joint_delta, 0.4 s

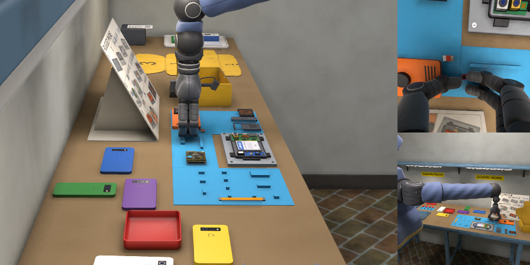R joints 85 40 -107 61 -71 6 7, 920 -478 4, 0 1 -100, -27 96 1, 7, tips 0 -15 158, 15 14 160, -15 14 160. Torso joints 747. Base. Camera 514 1229 622, 20 -92 -33, -97 -22 3

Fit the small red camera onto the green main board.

R500500500500500500500493t500505500i500495500m500495500 B500500500
